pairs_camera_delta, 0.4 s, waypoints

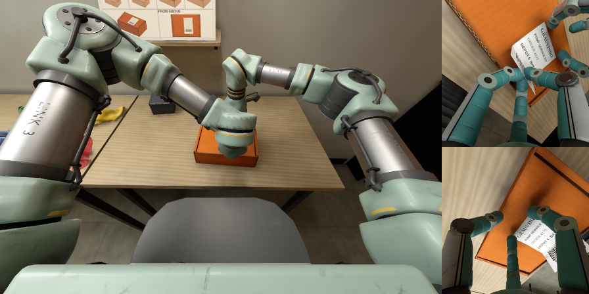R 51 -82 611, 0 62 79, -9 78 -62, 46, tips 0 -29 147, 30 10 149, -30 10 149. L 40 8 531, 5 20 98, 8 -98 20, 14, tips 0 22 144, 5 10 141, -4 10 142. Base. Head 0 50. Camera 518, 0 -64 -77

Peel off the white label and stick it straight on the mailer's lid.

R: position x=+0 y=-15 z=-8 rotation rx=-0.1 ry=-0.4 rz=+0.1 grip=-10 thumb thumb_x=+0 thumb_y=+2 thumb_z=+0 index index_x=-8 index_y=+2 index_z=-2 middle middle_x=+7 middle_y=+2 middle_z=-2 | L: position x=+0 y=-27 z=-14 rotation rx=+0.4 ry=-0.3 rz=+0.0 grip=+23 thumb thumb_x=+0 thumb_y=-13 thumb_z=-7 index index_x=-34 index_y=+7 index_z=-31 middle middle_x=+36 middle_y=+8 middle_z=-34 | base forward=+0 left=-1 turn_left=+0.0 | head pan=-0.2 tilt=+0.0
